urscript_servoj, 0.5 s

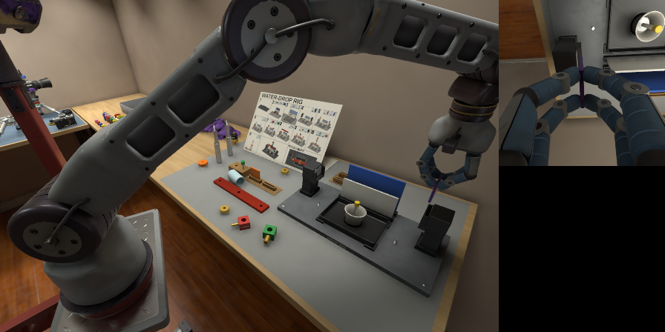R joints 14 49 55 4 71 -126, 1023 -170 983, 10 4 -99, -35 94 0, 0, tips 18 -7 146, 18 7 146, -18 7 146, -18 -7 146. Torso joints 353. Base. Camera 489 -401 1291, 30 80 -52, 92 -38 -6
servoj([0.2521, 0.8479, 0.9641, 0.0669, 1.2438, -2.2018])
rq_move(255)
set_thumb([0.018, -0.007, 0.146])
set_index([0.018, 0.007, 0.146])
set_middle([-0.018, 0.007, 0.146])
set_ring([-0.018, -0.007, 0.146])
set_torso([0.353])
set_base([0.000, 0.000, 0.0000])

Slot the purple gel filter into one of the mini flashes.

servoj([0.2576, 0.8668, 0.9948, 0.0738, 1.1865, -2.2305])
set_thumb([0.018, 0.013, 0.135])
set_index([0.018, -0.022, 0.127])
set_middle([-0.018, -0.023, 0.127])
set_ring([-0.018, 0.023, 0.127])
set_base([0.000, 0.000, 0.0002])
